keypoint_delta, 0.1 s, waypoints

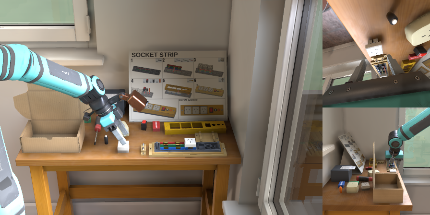R -138 853 1377, 50 86 0, 0 0 100, 60. Base. Camera 918, 0 47 88, 100 0 0

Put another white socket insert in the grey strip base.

R500525500 B500500500
